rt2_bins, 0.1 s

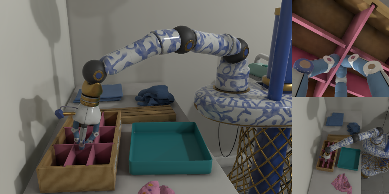R 671 334 82, 23 0 -97, 0 -100 0, 0, tips 0 -9 146, 5 4 145, -5 4 145. Base. Camera 492 1099 504, -4 -95 -32, -100 5 -1

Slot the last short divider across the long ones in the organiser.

0 128 128 128 128 128 128 181 128 128 128 128 128 128 128 128 128 128 128 128
